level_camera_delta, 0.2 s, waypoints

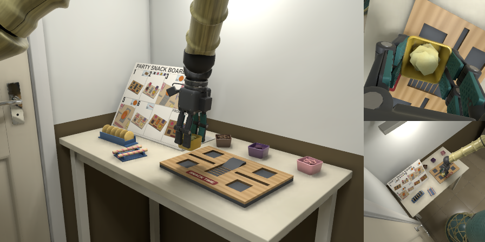R 24 308 915, -9 99 7, 65 0 76, 55. Base. Camera 417, 0 27 96, 100 0 0

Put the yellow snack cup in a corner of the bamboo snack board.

R543510456499507499495 B500500500
